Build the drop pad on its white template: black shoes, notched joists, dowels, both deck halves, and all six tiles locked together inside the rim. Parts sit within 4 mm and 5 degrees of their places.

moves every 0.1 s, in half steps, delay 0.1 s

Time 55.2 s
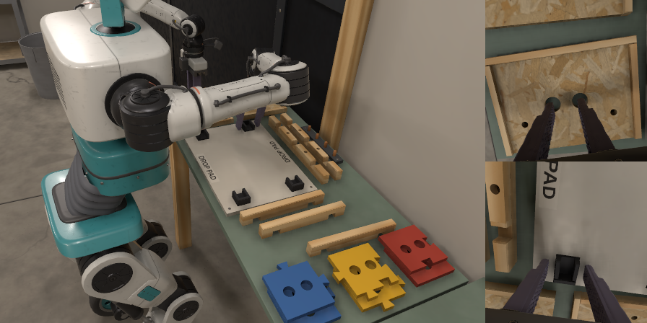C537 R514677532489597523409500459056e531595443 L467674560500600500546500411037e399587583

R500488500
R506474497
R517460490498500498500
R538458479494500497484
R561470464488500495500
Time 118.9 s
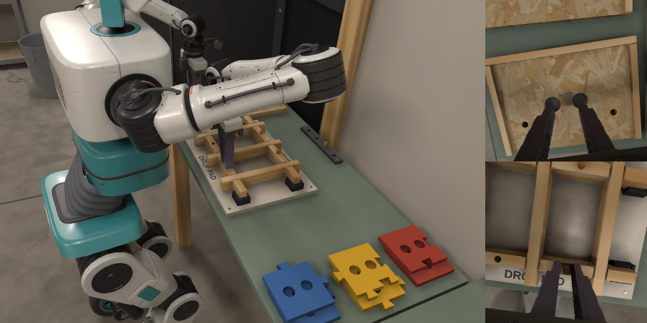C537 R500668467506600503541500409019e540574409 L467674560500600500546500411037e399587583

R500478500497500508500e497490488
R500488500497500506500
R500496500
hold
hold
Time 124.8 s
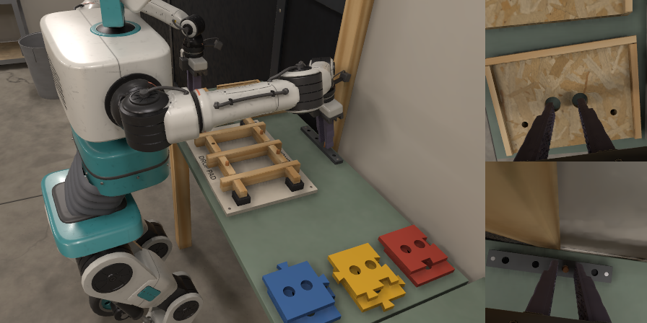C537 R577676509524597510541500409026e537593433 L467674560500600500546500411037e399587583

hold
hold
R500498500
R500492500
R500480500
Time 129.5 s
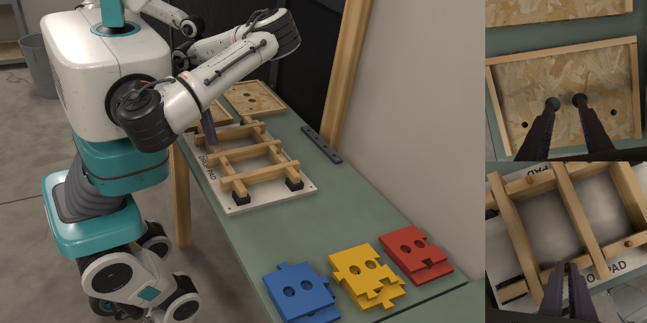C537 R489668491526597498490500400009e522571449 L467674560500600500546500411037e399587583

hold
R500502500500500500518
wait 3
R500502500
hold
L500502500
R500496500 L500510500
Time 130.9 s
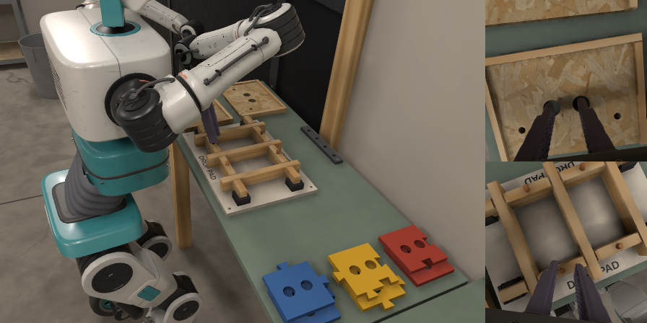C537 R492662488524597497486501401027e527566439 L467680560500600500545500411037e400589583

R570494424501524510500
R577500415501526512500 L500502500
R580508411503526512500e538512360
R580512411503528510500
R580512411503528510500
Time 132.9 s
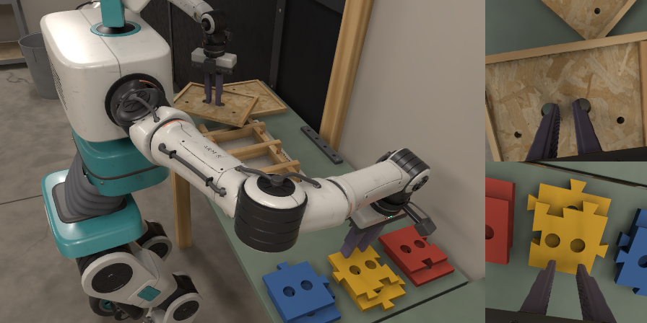C537 R575671393491598518409499458034e517593344 L490661527499600501599501485019e438574572

R511502489 L561512416500428498500e589490442
R504500498500502498500 L552510427500440498500e573492445
L538506450500458498500e547498462
L522504472498474498500e524498478
L509502487498488498500e509500491
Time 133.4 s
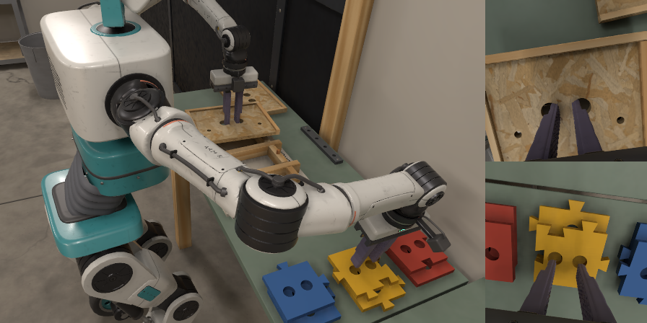C537 R578672391492598519408500461034e517593344 L503664508499600500592500539019e455572560

hold
hold
hold
L500504502502500500500
L500510502502498500500
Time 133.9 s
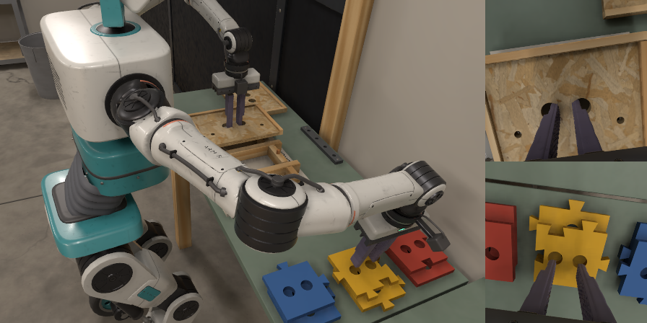C537 R578672391492598519408500461034e517593344 L503664507500600500591500542019e456572559

L500510500
L500508500
L502510500
L500514502
L498514502
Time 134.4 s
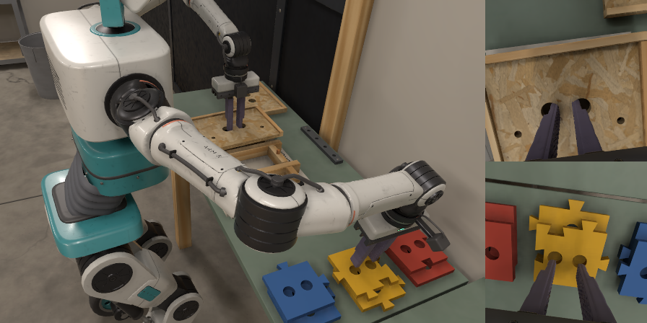C537 R577672391492598519408500461034e517593344 L504667507502600500590498543020e456574560

L498514502
hold
hold
L498496502
L498482502
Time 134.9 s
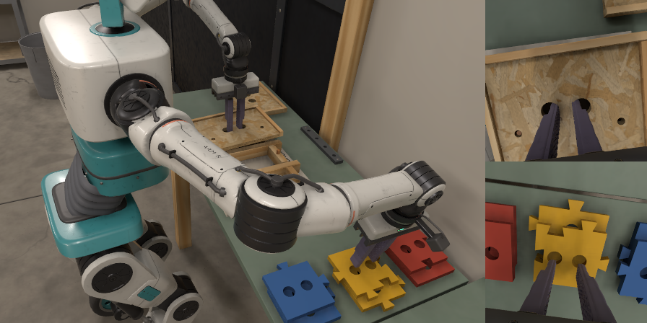C537 R577672391492598519408500461034e517593344 L504667507501600500590499543019e456574559

L500476502502500504500
L500480500506500503500
hold
hold
hold
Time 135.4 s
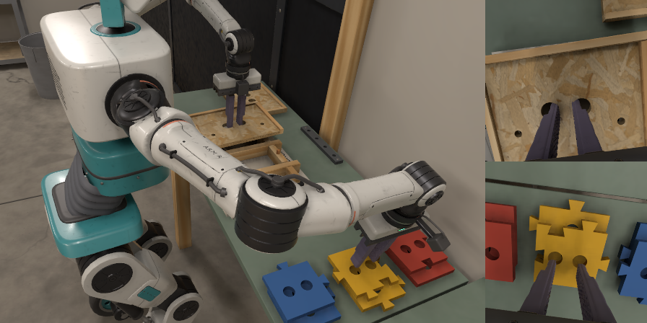C537 R578672391492598519408500461034e517593344 L504664507499600503590500543019e457572558

hold
L500500500
L500504500
L498508500
L498510500
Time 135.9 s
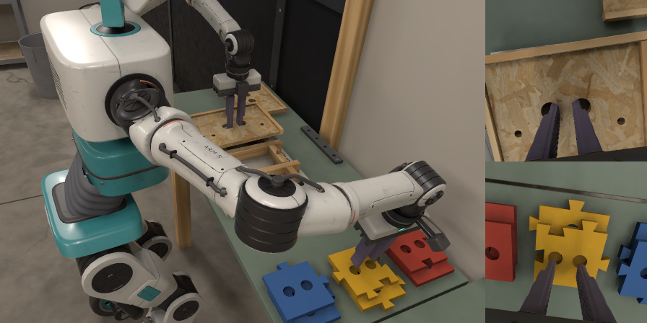C537 R578672391492598519408500461034e517593344 L504665507499600503590500543019e457572558

L500510498
L500510500
L500510500
L500510500
hold
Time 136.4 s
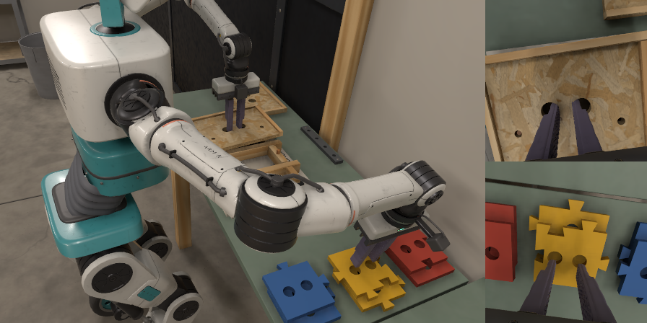C537 R577672391492598519408500461034e517593344 L504667507501600503590498543020e457573558

L498508500
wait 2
L498492502
L498478502
L500474500
L500482498502502500500
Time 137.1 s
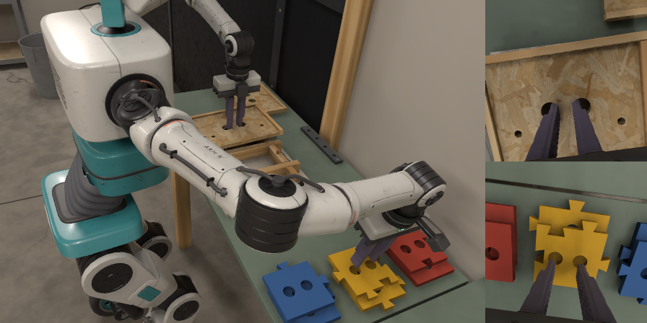C537 R578672391492598519408500461034e517593344 L504664507499600503590500543019e457572558

L500492500
L502496500502500500500
hold
L500498500
hold
L500502500
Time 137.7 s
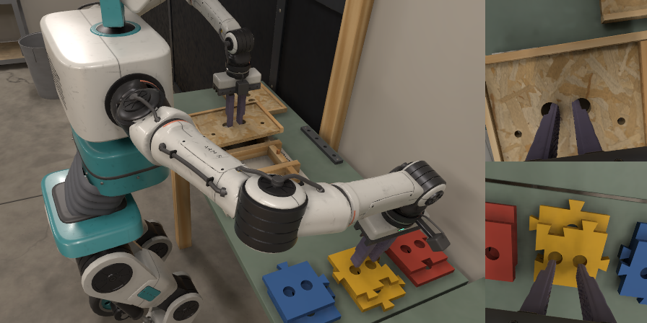C537 R578672391492598519408500461034e517593344 L504663507499600504591499543019e457572557

L500508500
L498510500
L498510500
L500510500
L500510500
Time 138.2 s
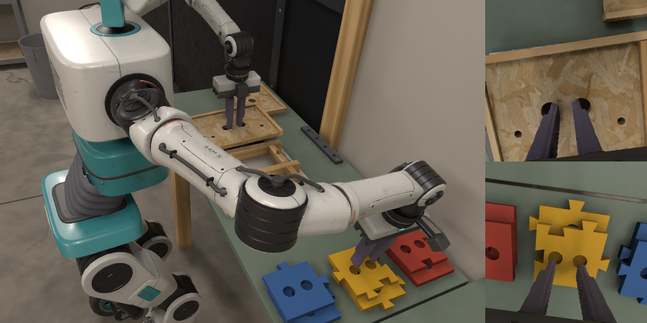C537 R578672391492598519408500461034e517593344 L503666507499600504590499543019e458573558

L500510500
L500508500
hold
L498506500
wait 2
L500490500
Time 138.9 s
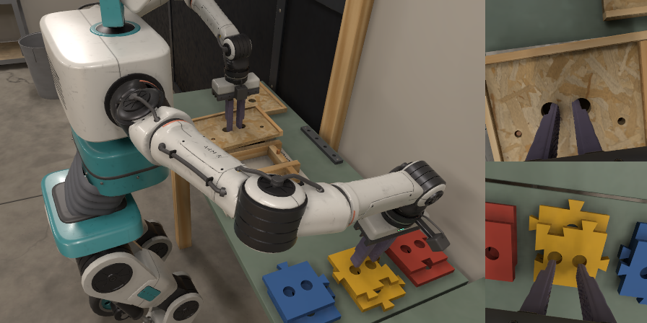C537 R577672391492598519408500461034e517593344 L504667507501600504590498543019e458573558

L500478500e499486494
L500476500502500502500e499482492
L500484500e499486494
L500492500e502494496
hold
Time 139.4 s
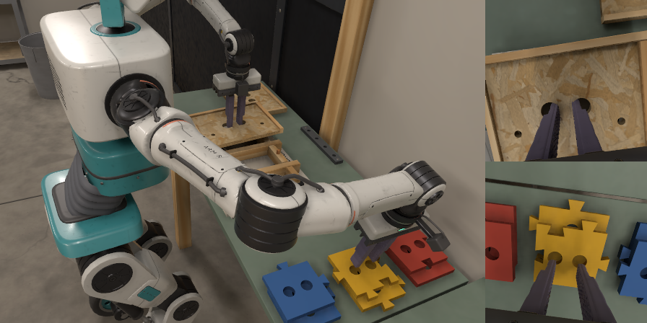C537 R578672391492598519408500461034e517593344 L504663507499600505590499543019e458571557

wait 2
L500500500
L500504500
L500508500
L500510500
L500510500
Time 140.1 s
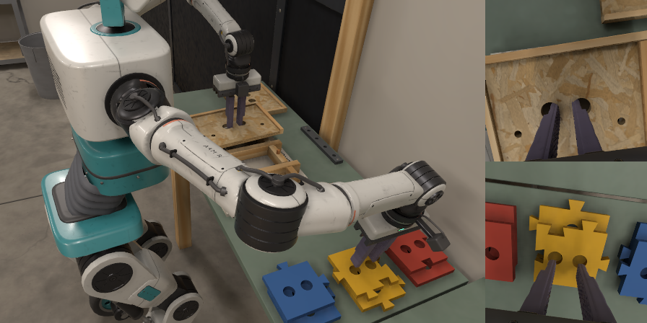C537 R578672391492598519408500461034e517593344 L504665507499600505590499543019e458572557

L500510500
L500510500
L500508500
hold
L498504500500502504500
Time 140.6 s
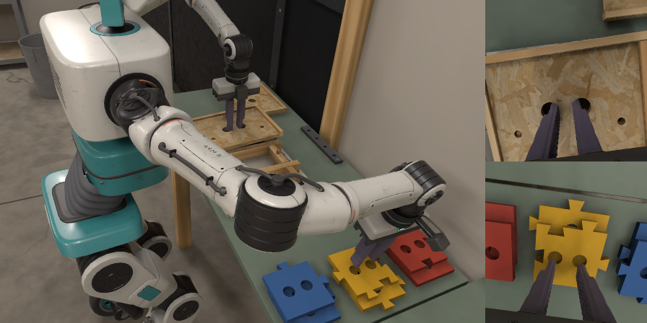C537 R577672391492598519408500461034e517593344 L504667507500600505590497543019e458572557

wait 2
L500500500500500502500
L500496500500500500500
L500494498500502500500
hold
L500498498500502500500
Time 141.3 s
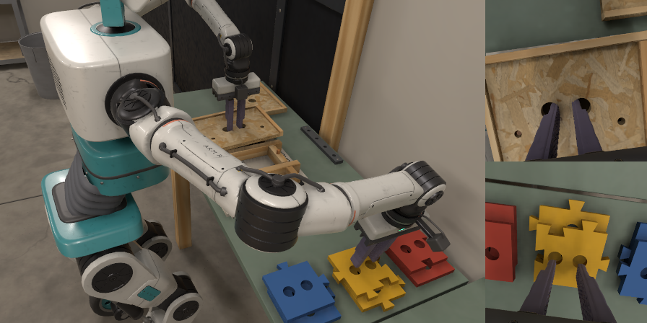C537 R578672391492598519408500461034e517593344 L504667507500600505591498542019e458572557

hold
L500500500500500502500
L500502500500500504500
L500504500501500506500
L500506500499500506500
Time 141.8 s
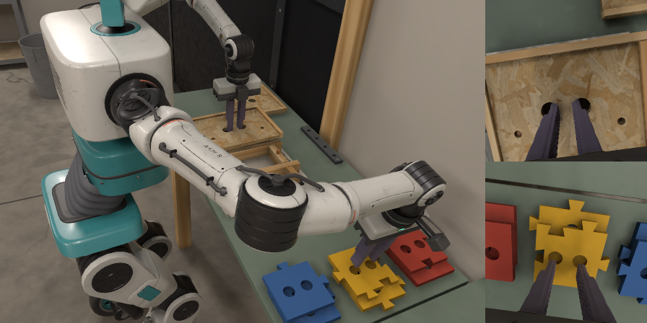C537 R578672391492598519408500461034e517593344 L504667507498600505591500541019e459573556

L500506500
L500504500500500502500
hold
L500500500500500502500
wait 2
L500500500500500502517
hold
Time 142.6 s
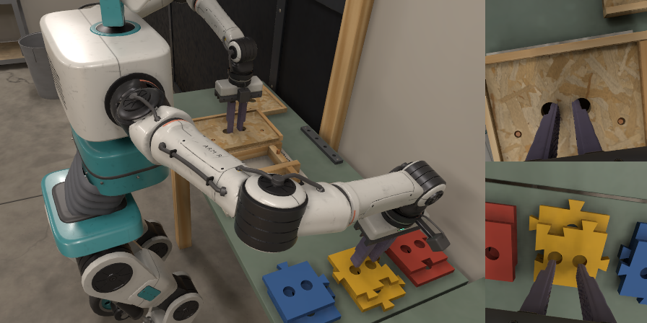C537 R578672391492598519408500461034e517593344 L504669507496600504591502541019e460575556

hold
hold
hold
hold
L498496500
L498490500
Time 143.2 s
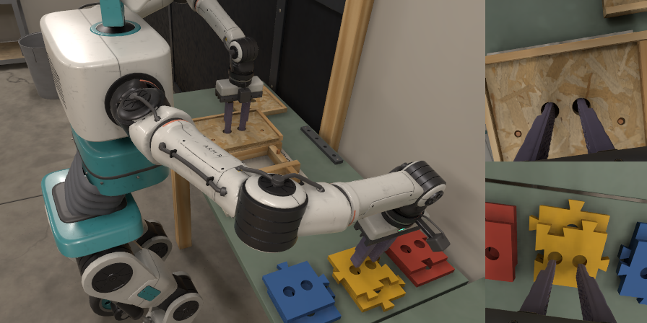C537 R578672391492598519408500461034e517593344 L504669507495600504591503541036e460575556

L500476500
L500458500
L503456506500496500500
L504468520500488500500
L506484542500476498500
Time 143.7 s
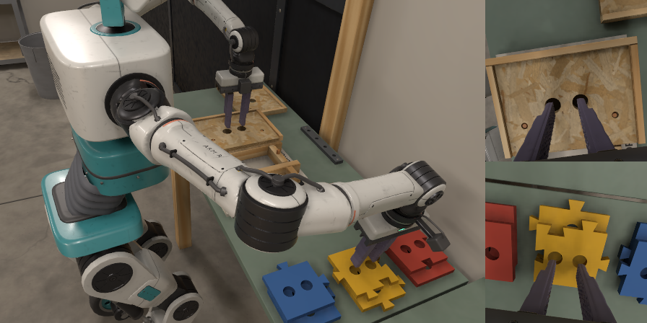C537 R578672391492598519408500461034e517593344 L504660508495600504590503543036e457570557

L510494567500462498500
L514500591498448498500
L516500607498438498500e455502536
L518504615500434498500
L518508615502434498500
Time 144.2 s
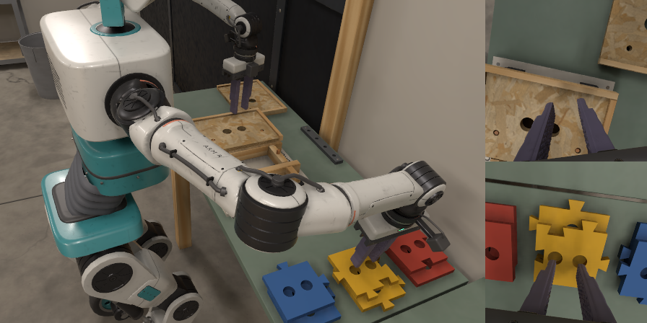C537 R578672391492598519408500461034e517593344 L508659531496600500562502579036e447572566

L518518617502434498500
L518528617502432496500
L518534617502432496500
L516538617504434498500
L518538609504438498500
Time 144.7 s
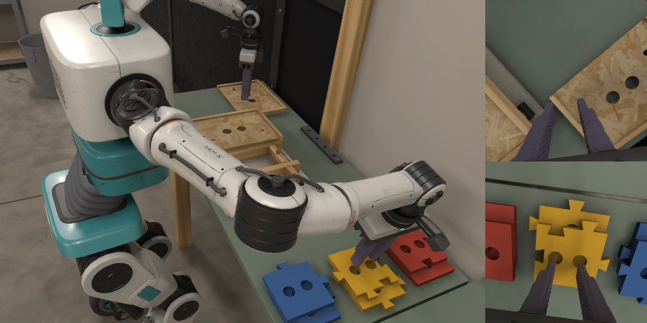C537 R578672391492598519408500461034e517593344 L513666563498600498501502600036e442579571

L517538597504444496500
L513530575504456498500
L508520549502472498500
L506510524502486498500
L503504508
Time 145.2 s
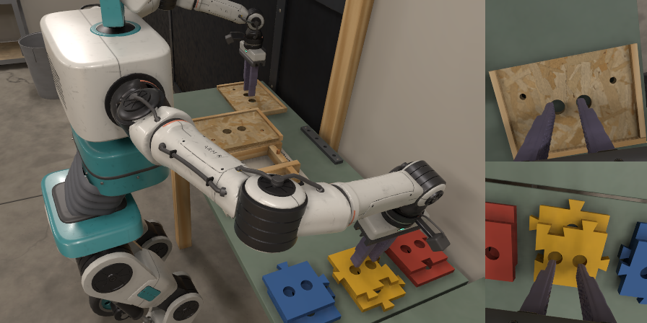C537 R578672391492598519408500461034e517593344 L516674584500600499460501592036e445586571

L502502502502500500500
L502500500
hold
hold
L502508500
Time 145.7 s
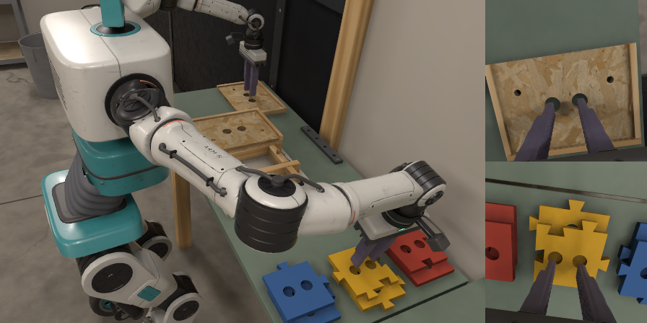C537 R578672391492598519408500461034e517593344 L516674585500600500459500591036e445586571

L502518500
L502526500
L500528502e506510497
L500526500e508510497
L500520500500500500463e504506498
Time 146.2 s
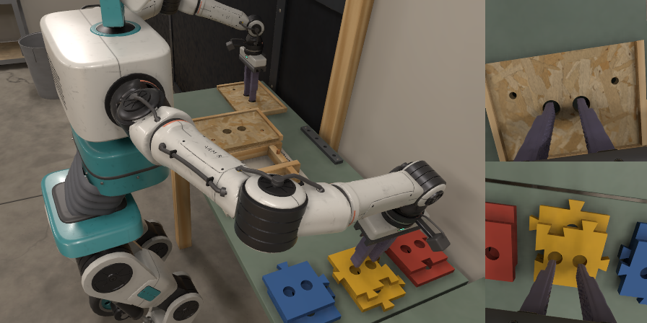C537 R578672391492598519408500461034e517593344 L517680585500600500459500591036e447589571

hold
hold
hold
hold
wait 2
L500490500
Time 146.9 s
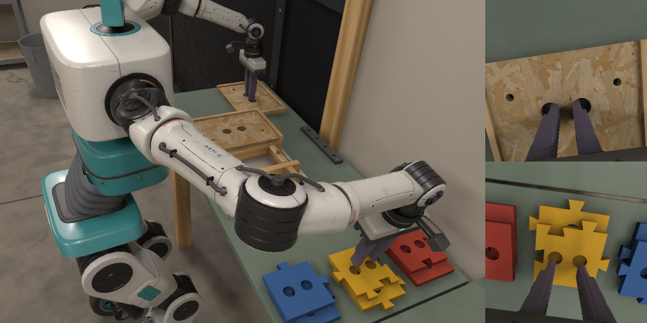C537 R578672391492598519408500461034e517593344 L517682585500600500459500591019e447589570

L500474498
L501448488500504500500
L502428472500510500500
L505418445500522500500
L505422421500530500500
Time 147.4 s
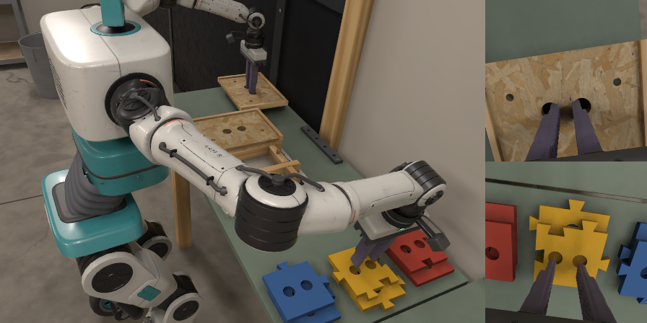C537 R578672391492598519408500461034e517593344 L517667578500600500467500595019e445581571

L503442399500538500500
L504464387498542500500
L506484383498544500500
L506494383498546500500e528484475
L506498383500544500500e533484469
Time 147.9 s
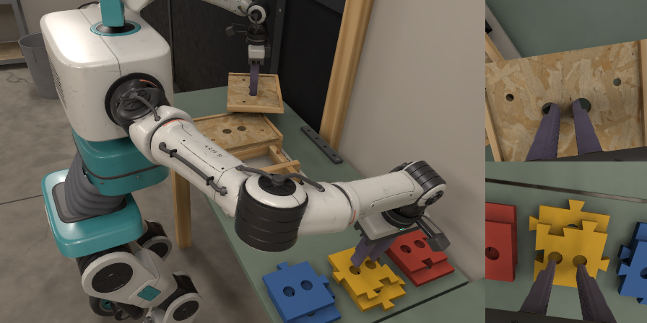C537 R578672391492598519408500461034e517593344 L518659548500600500508500600019e448573566

L506498383500544500500e537490467
L506498383498544500500e541494464
L506498383498544500500e543496460
L506498383498544500500e546498454
L506498383500544500500e546498448
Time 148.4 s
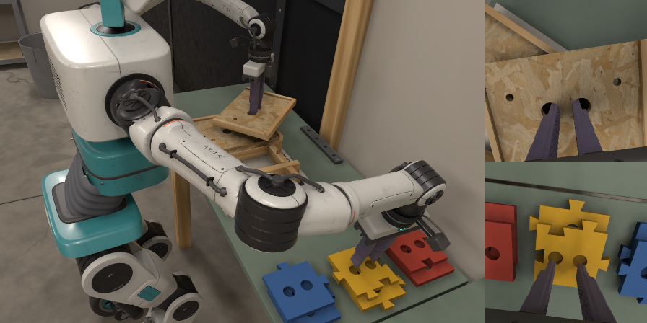C537 R578672391492598519408500461034e517593344 L519659515500600500549500587019e459571555

L506498383500544500500e545502444
L506498385498544500500e545504440
L506498385498544500500
L506498385498544498500
L505498395500540498500
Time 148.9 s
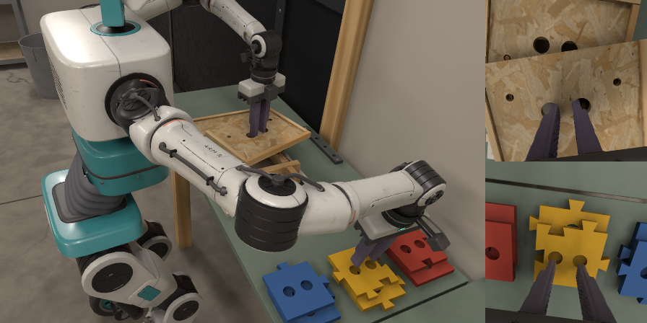C537 R578672391492598519408500461034e517593344 L521659483500600500581500558019e472573536

L504500413500532500500
L503508440498522500500
L503518464498514498500
L503520484
L500520496500502500500
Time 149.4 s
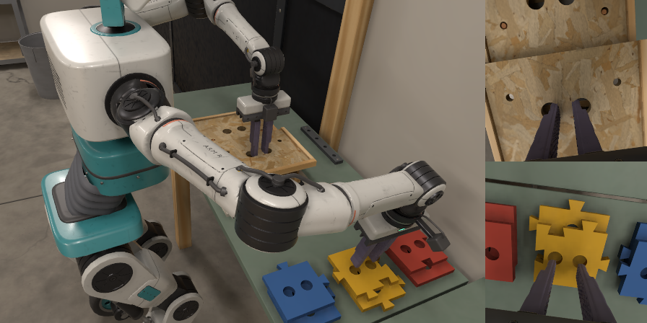C537 R578672391492598519408500461034e517593344 L521662468500600500591500541019e477576525

L500512500
hold
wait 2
L500500502
L500504502
L500508502
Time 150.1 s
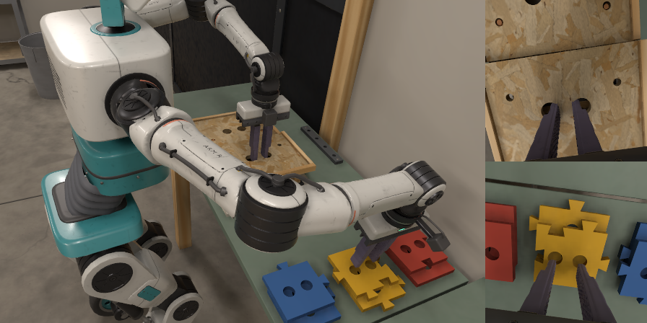C537 R578672391492598519408500461034e517593344 L521664468500600500591500541019e477578525

L500510502
L500510500
L498510498
L500510500
L500508500
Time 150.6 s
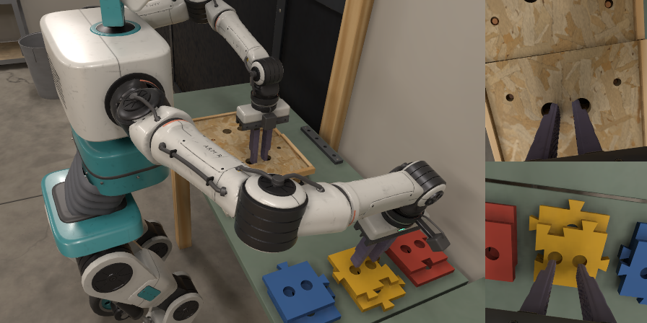C537 R578672391492598519408500461034e517593344 L521668468500600500591500541019e478579525

hold
hold
hold
L500500500500500500517
hold
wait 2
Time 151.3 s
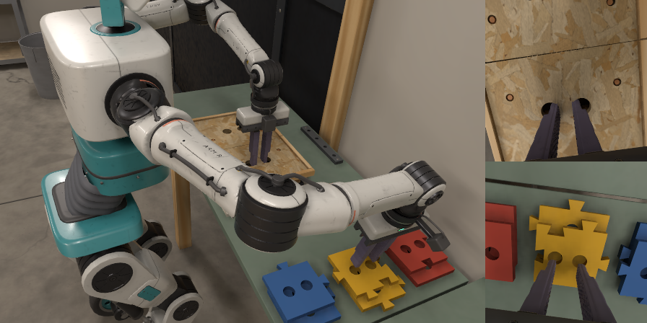C537 R578672391492598519408500461034e517593344 L521668468500600500591500541035e478580525

hold
hold
R500506498 L500494500
R502516496 L500484500
R501520494 L500466500
R502516496 L500444500
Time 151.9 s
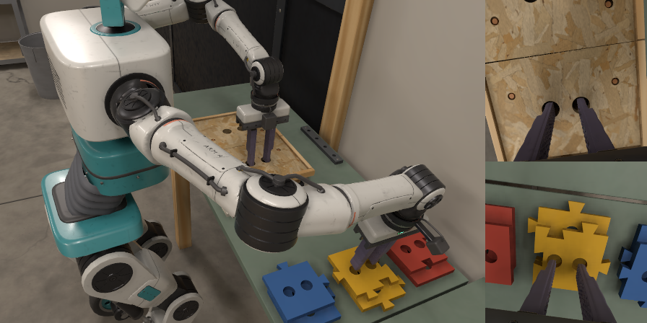C537 R578675390492598519408500461034e517594344 L521665468500600500591500541036e477578526

R502508496 L497428506500500500540
R501504494 L491426517500500500540
R501504494498500500500 L481438540500500500540
R502506498494500497500 L470458565500500502540e463466559
R502510498487500493500 L460478588500500502527
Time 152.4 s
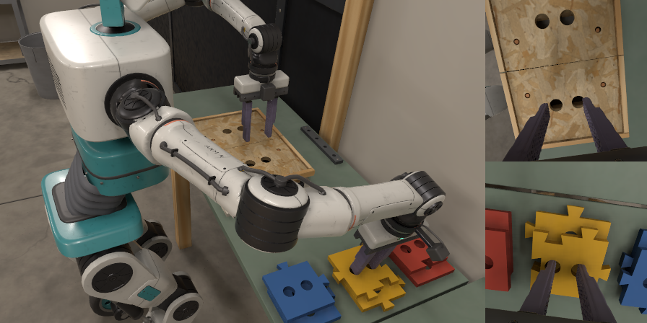C537 R578676389493598517408500461034e518594344 L517647477500600500591500541075e471568535

R502510498481500492500 L453494603
R500510498479500492500 L450502611
R500508500481500494500 L448504613
R500504500488500495482 L448504613
R500500500494500497500 L448504613e414504574
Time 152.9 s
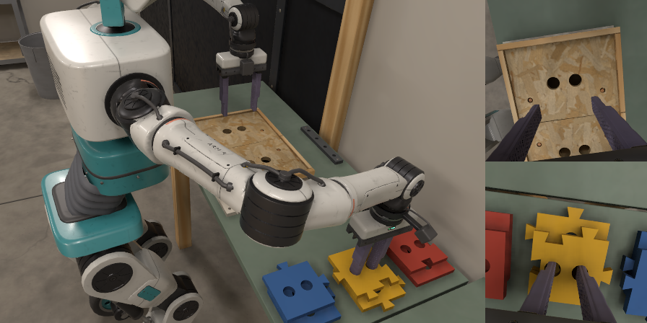C537 R578678389500600501408500461034e519593346 L504647507501600499591500541080e452567561

L446506613e408506566
L448504613e407514558
L448504613e406518550
L448504613
L448504611
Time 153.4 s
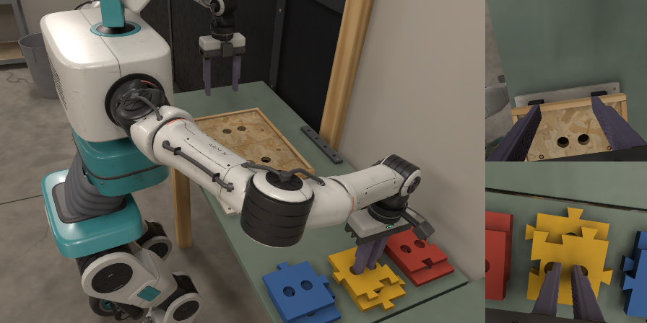C537 R578678389500600500408500461017e519593346 L489648539500600499591500541080e425572577

L450504613
R500494500 L451504607
R500484500 L456504594
R497466506500502500500 L466504573e450514504
R491446517500508500500 L478502548e470504501
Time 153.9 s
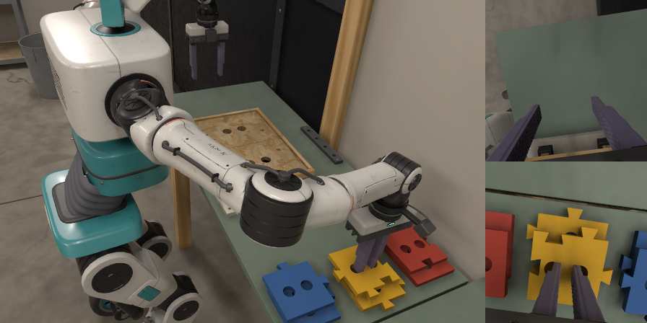C537 R578675389500600500408500461017e519593345 L477649566500600499591500541080e403579582

R481434536500516500500 L490500525
R469430559500524500500 L497500510
R459440580500534500500
R450460595500540502500 L500502500
R447478603500544502500
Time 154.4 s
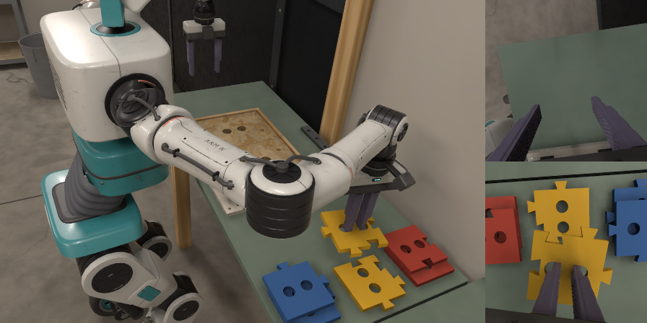C537 R569658407501600500401500487017e522588349 L476649569500600500591500541080e402580582

R447492603500546502500e534470545 L500500500
R447500603500546500500e537466557
R447502603502544500500e538472565
R447504603502544500500e536474569
R447504603502546502500e535472579
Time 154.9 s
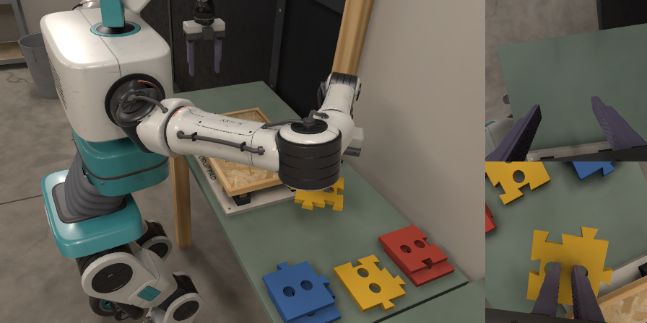C537 R554658436500600499404501529017e532580366 L476649569500600500591500541080e402580582

R447504603502546500500e532474588
R447504603502546500500e526478592
R447502603502544500500e521480599
R447502603502544500500e515484601
R445502603502546502500e507486606
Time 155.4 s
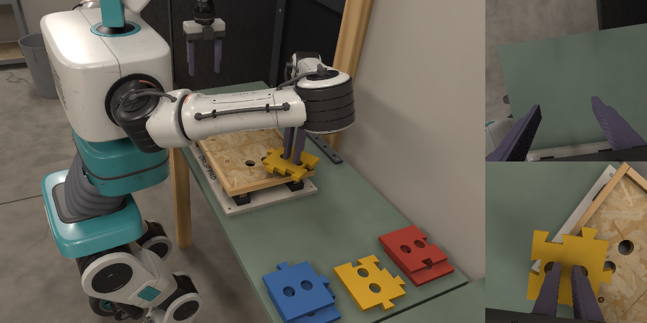C537 R539659465500600499425501566017e539574393 L476649569500600500591500541080e402580582

R447504603502546502500e499488606
R450502597502542500500
R455502586500538500500
R466502567500530500500
R478502544502518500500
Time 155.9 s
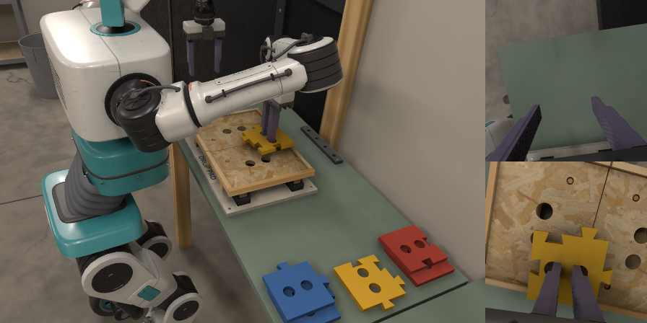C537 R527660490500600499455501589017e537572419 L476649569500600500591500541080e402580582

R490500521502510500500
R497500506
R500500502502500500500
hold
hold
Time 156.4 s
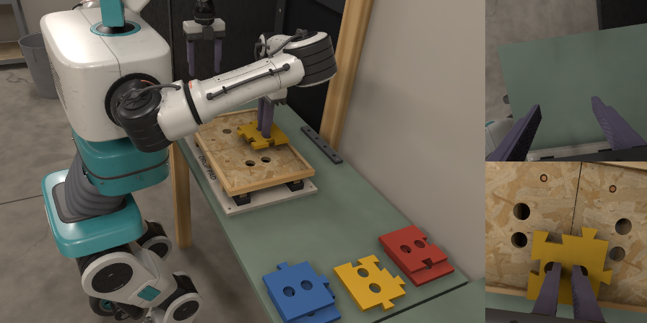C537 R525661493500600500459500591017e537572422 L476649569500600500591500541080e402580582

R500502500
R500508498
R500510498
R500508500
R500508500
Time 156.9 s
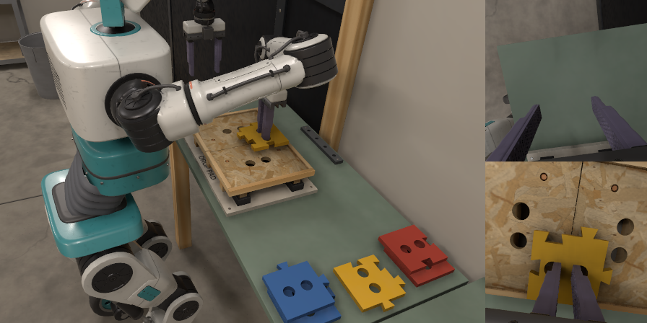C537 R525663493500600500459500591017e537573422 L476649569500600500591500541080e402580582

R500508500
hold
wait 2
R502502500
R502506500
R500508500
